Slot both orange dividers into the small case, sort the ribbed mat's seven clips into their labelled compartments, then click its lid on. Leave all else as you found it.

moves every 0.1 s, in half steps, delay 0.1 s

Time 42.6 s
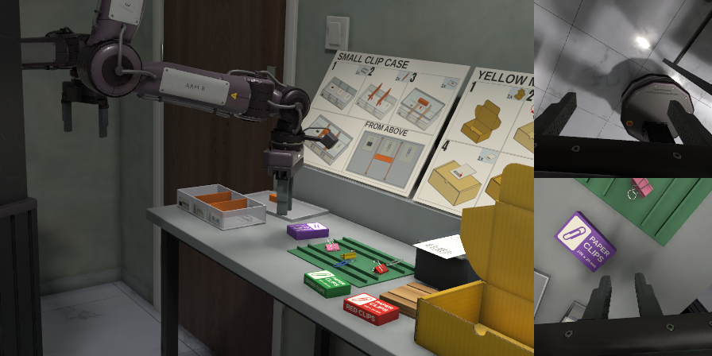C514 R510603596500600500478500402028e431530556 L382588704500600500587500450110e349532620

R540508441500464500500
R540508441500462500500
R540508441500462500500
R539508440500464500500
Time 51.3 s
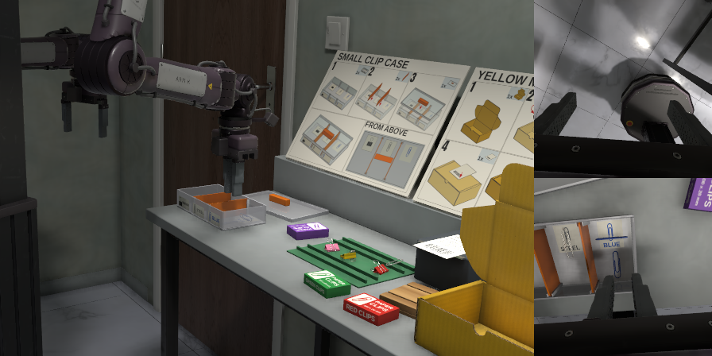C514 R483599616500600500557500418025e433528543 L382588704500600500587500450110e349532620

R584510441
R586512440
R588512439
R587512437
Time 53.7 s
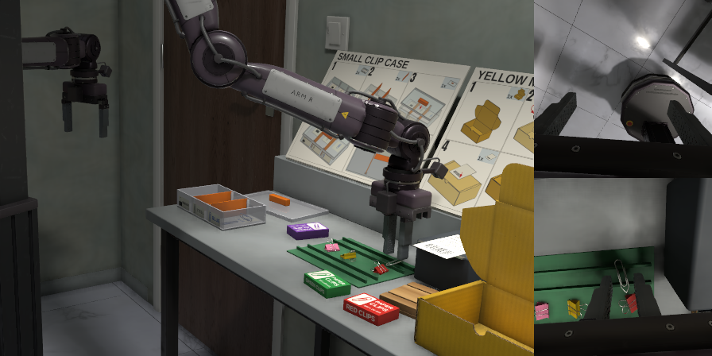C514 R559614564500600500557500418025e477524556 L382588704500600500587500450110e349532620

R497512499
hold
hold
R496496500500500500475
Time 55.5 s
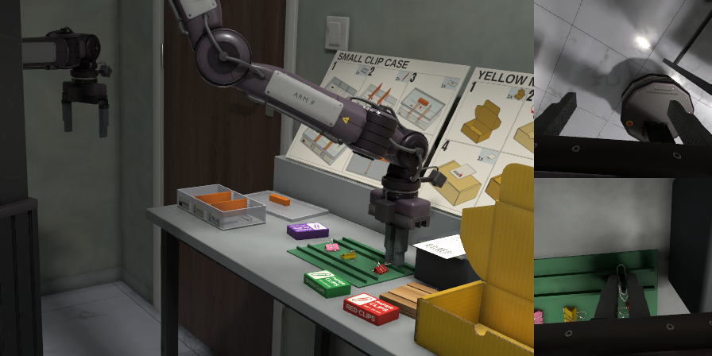C514 R559616564500600500557500418010e478524556 L382588704500600500587500450110e349532620

hold
hold
hold
R497472499
R496446500
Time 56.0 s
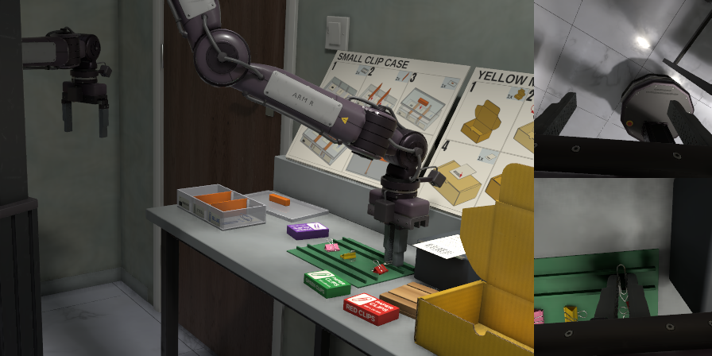C514 R559616564500600500557500418010e478524556 L382588704500600500587500450110e349532620

R482442509
R464452523
R444472540
R425490556
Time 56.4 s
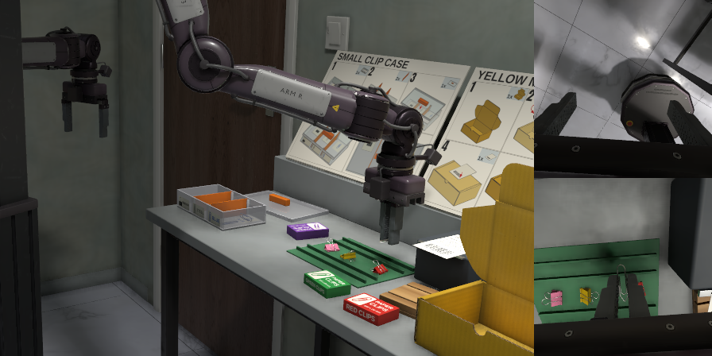C514 R555605567500600500557500418010e469528557 L382588704500600500587500450110e349532620

R416500563
R415500562
R415500562
R415500562
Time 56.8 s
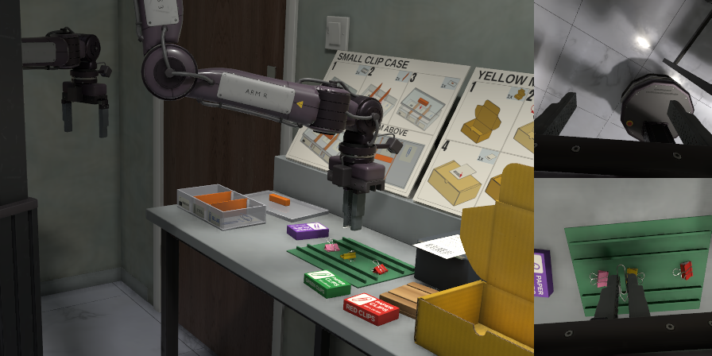C514 R538604580500600499557499418010e453531559 L382588704500600500587500450110e349532620

R415500562
R416500561
R416500561
R415500562
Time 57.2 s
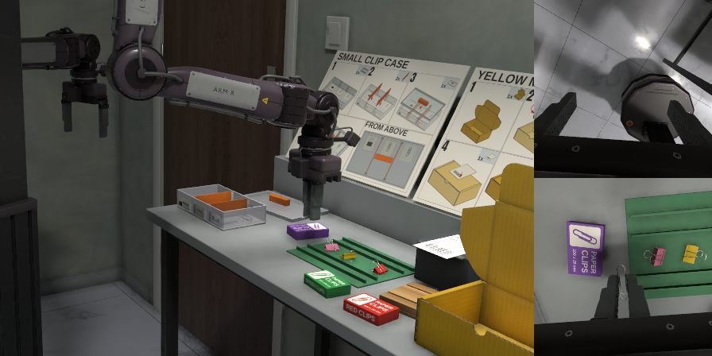C514 R520604594500600499557499418010e440531556 L382588704500600500587500450110e349532620

R415500562
R416500561
R418500560
R418500560
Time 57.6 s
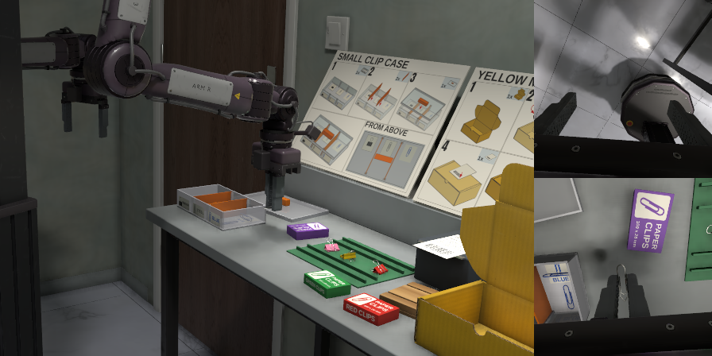C514 R501604608500600499557499418010e435530550 L382588704500600500587500450110e349532620

R416500561
R416500561
R420500559
R425500556
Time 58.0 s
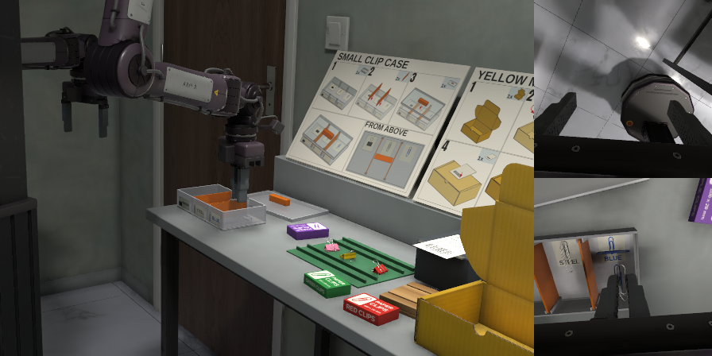C514 R483604622500600499557499418010e437529546 L382588704500600500587500450110e349532620

R441500543
R463498528
R481498512
hold
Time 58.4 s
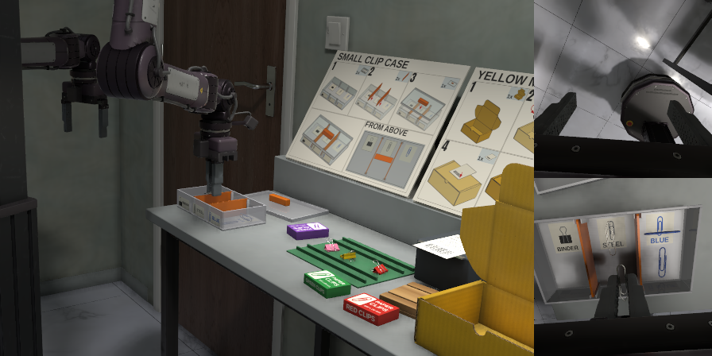C514 R470605632500600499557499418010e441530549 L382588704500600500587500450110e349532620

hold
hold
R499500498
hold
R501502497
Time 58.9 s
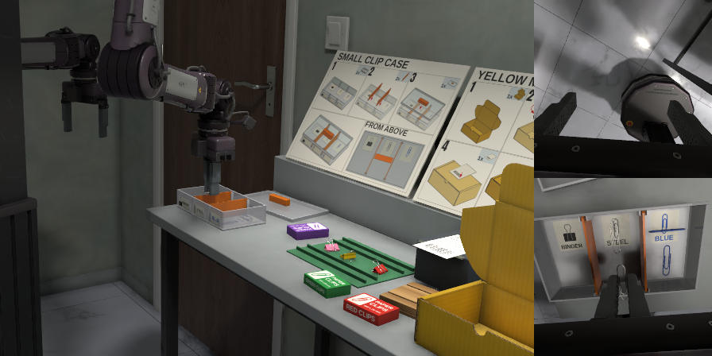C514 R469605633500600499557500418010e441530549 L382588704500600500587500450110e349532620

hold
hold
hold
R500526500
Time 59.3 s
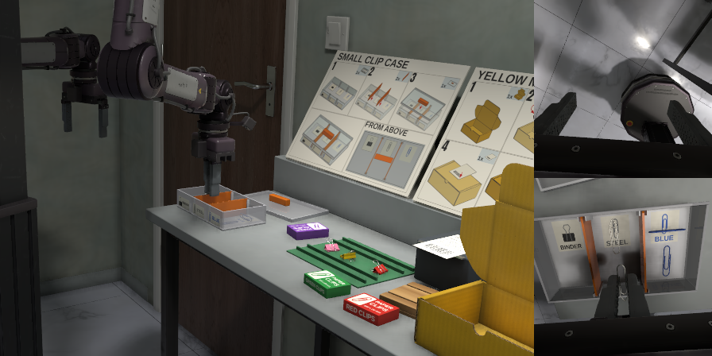C514 R469605633500600499557500418010e441530549 L382588704500600500587500450110e349532620

R500550500
R500550500
R499538498502500499510
R499520498502500499506
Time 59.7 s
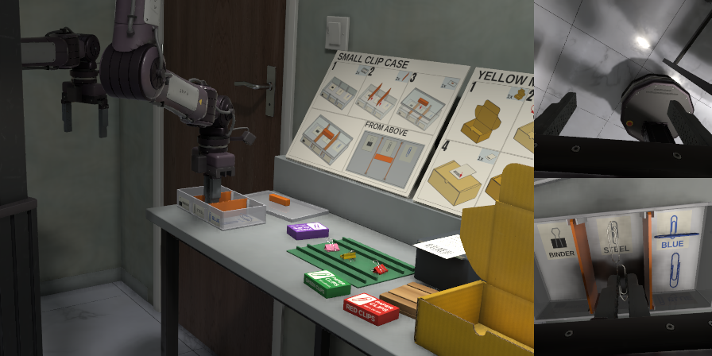C514 R469614633500600499557499418010e441531552 L382588704500600500587500450110e349532620

hold
hold
hold
hold
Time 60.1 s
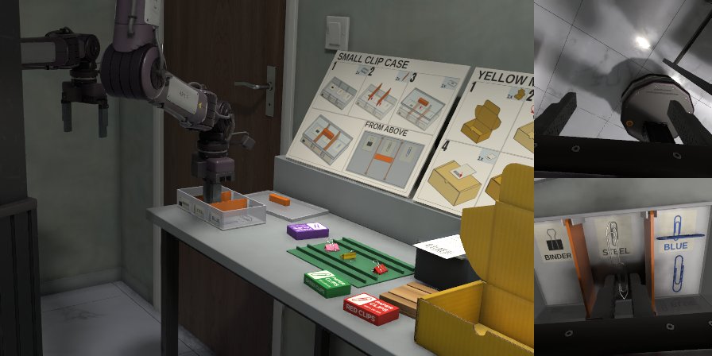C514 R469616633500600500557500418016e442531552 L382588704500600500587500450110e349532620

R499498498
hold
hold
R499474498
R499446498500500500518
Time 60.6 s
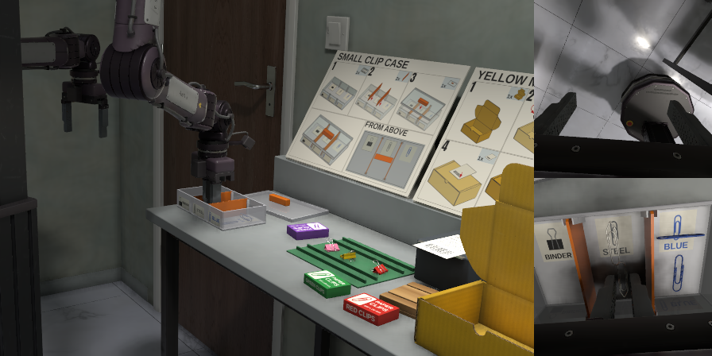C514 R469615633500600500557500418016e442531552 L382588704500600500587500450110e349532620

R504428494500496500500
R512426487500492500500
R528448476500484500500
R544478464498474501500
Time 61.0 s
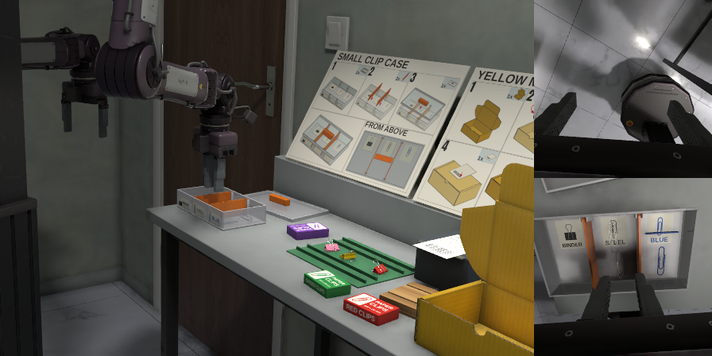C514 R471600631500600500561500421034e441530548 L382588704500600500587500450110e349532620

R556498456498468501500
R559508452500464500500
R558512450500464500500
R558510450500466500500
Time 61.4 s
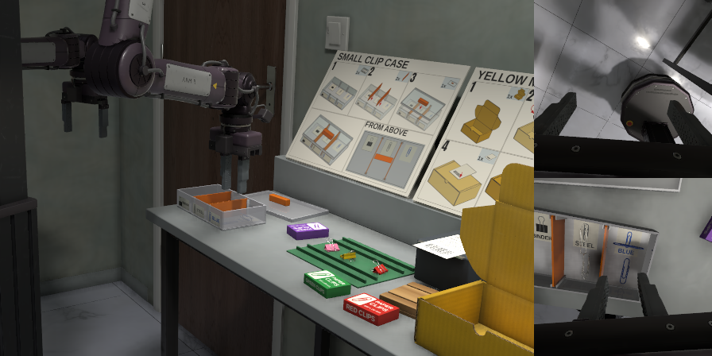C514 R483600622500600500579500439034e437529546 L382588704500600500587500450110e349532620

R559510452500464500500
R559510452500464500500
R559510452500466500500
R559510452500466500500
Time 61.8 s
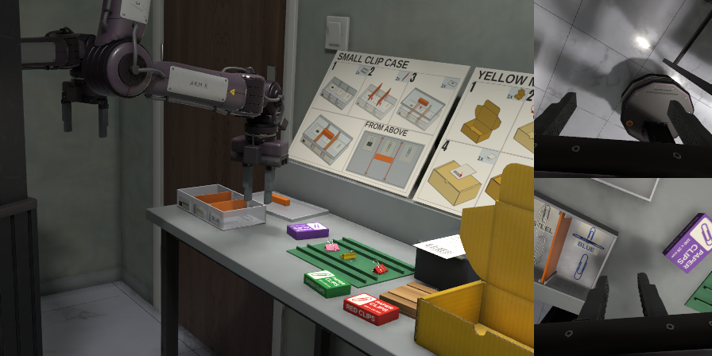C514 R496603611499600500593501463034e436529548 L382588704500600500587500450110e349532620

R559510452499464498500
R560510451501464497500e537504501
R560510451500466500500e542504503
R559508452500466500500e544502502
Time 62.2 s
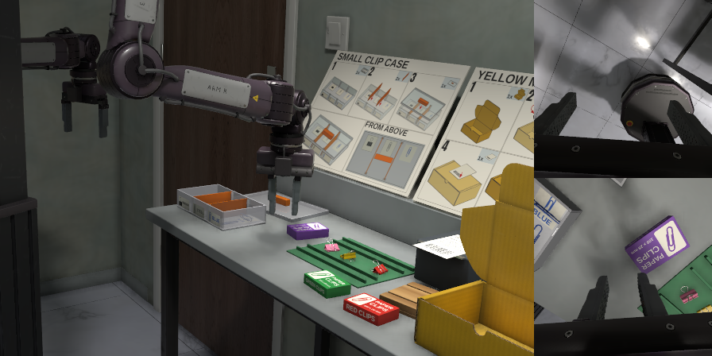C514 R512606599500600500600500493034e443530550 L382588704500600500587500450110e349532620

R559510452500464500500
R557510453500464500500
R559508452500466500500
R557508453500466500500
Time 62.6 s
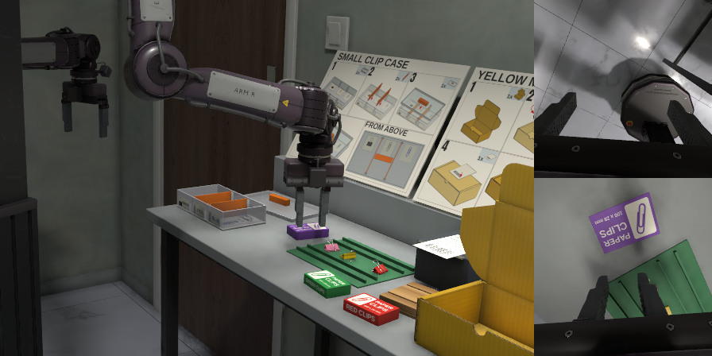C514 R523608590500600500598500517034e451530549 L382588704500600500587500450110e349532620

R543506462500472500500
R529504474502482499500
R513502486501490497500
R502498495
